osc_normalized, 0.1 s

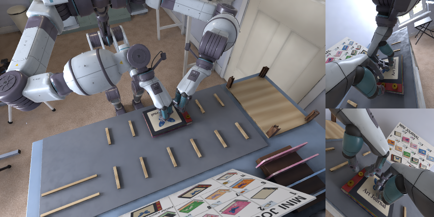R 729 60 848, 0 0 -100, 100 10 0, 0, tips 21 48 152, 33 69 154, 8 68 153. L 740 156 870, 6 -9 -99, -50 86 -10, 18, tips 21 -39 153, 34 -77 154, 9 -78 155. Base. Camera 1129 -100 1449, -56 23 -80, 41 91 -3

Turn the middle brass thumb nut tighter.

[0.000, 0.000, 0.000, 0.000, 0.000, 0.000, 1.00, 0.000, 0.000, 0.000, 0.000, 0.000, 0.000, 0.000, 0.000, 0.000, 0.000, 0.000, -0.012, 0.000, 0.000, 0.000, 0.70, 0.000, 0.000, 0.000, 0.000, 0.000, 0.000, 0.000, 0.000, 0.000, 0.000, 0.000, 0.000]
